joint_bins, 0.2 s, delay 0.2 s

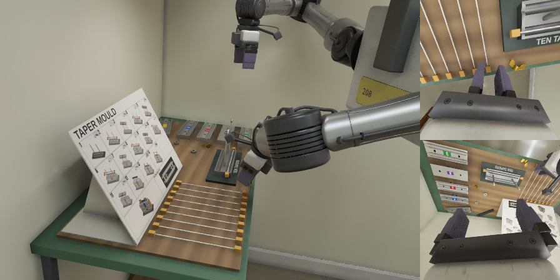R joints 15 106 -7 133 107 -85 39, 315 -414 372, 0 0 -100, 0 100 0, 94. L joints 73 -6 -113 100 48 -69 79, 344 -167 68, 26 -22 -94, -64 -77 0, 23. Torso joints 398. Base. Camera 658 657 542, -21 -90 -38, -98 19 8

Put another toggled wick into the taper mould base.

128 128 128 128 128 128 128 255 124 126 131 125 126 118 145 62 128 128 128 128
